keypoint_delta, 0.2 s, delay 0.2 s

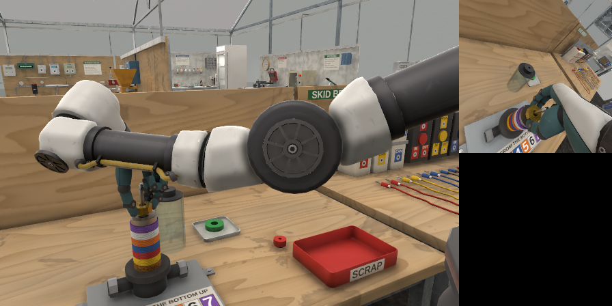R -174 245 565, 0 100 0, 47 0 88, 26, tips 15 27 124, 24 68 125, 6 69 125, -10 40 61, -21 40 56. Base. Camera 413, 0 24 97, 100 1 0

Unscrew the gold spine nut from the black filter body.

R501499500522499509479500490t502523492i499490497m500488496r500501496l500500497 B500500500
